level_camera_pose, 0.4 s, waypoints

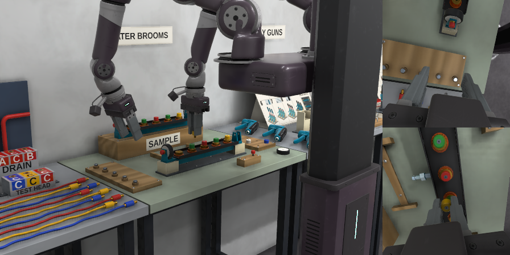R 14 376 1557, 0 100 1, 68 1 -73, 17. L -184 340 1366, 30 93 23, 69 -5 -72, 60. Base. Camera 1298, 0 23 97, 100 0 0
R503594639500600501568501427017 L454585592530593523569495428060 B500500500

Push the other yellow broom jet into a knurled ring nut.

R490599625500600501569501428000 B500499499
